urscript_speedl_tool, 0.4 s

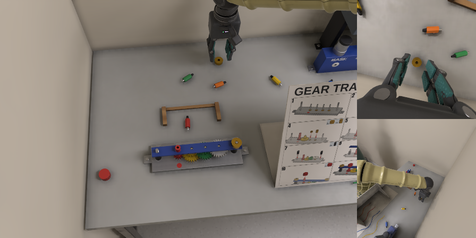R 117 775 644, 1 100 0, -100 1 -8, 41. Camera 829, -2 89 46, 100 2 0

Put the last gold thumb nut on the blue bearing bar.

speedl(in_tool([0.000, 0.000, 0.059, 0.00, 0.00, 0.02]), a=5)
rq_move(162)
